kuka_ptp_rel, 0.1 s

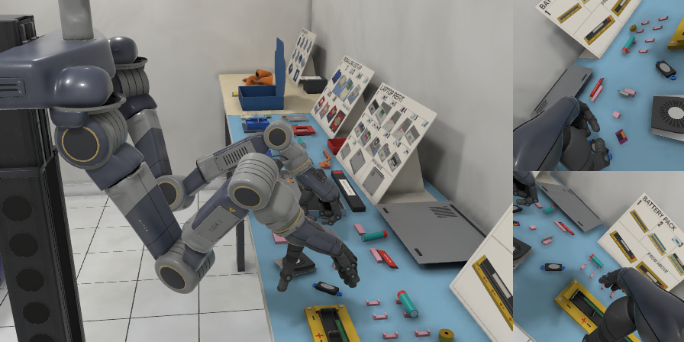R joints 11 34 27 107 13 -111 -40, 463 -352 111, 0 0 -100, 98 18 0, 96, tips 15 -12 123, 21 106 124, 4 106 125, -13 107 122, -28 104 102. L joints -47 40 33 84 -12 -82 -16, 546 -31 52, -1 1 -100, -89 46 1, 4, tips 17 -31 105, 19 -57 106, 6 -44 73, -10 -41 65, -21 -40 58. Torso joints 530. Base. Camera 282 -1125 620, 9 93 -36, 99 -10 0

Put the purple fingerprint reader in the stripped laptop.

L: PTP_REL {A1 -0.07, A2 -0.67, A3 0.08, A4 -0.30, A5 0.29, A6 0.88, A7 0.11}
L: GRIP(5.2)
L: SET_thumb({thumb_x 0.3, thumb_y 0.7, thumb_z -1.5})
L: SET_index({index_x 0.6, index_y 1.2, index_z -1.0})
L: SET_middle({middle_x -0.2, middle_y 0.1, middle_z -1.0})
L: SET_little({little_x -0.2, little_y 1.2, little_z -0.1})
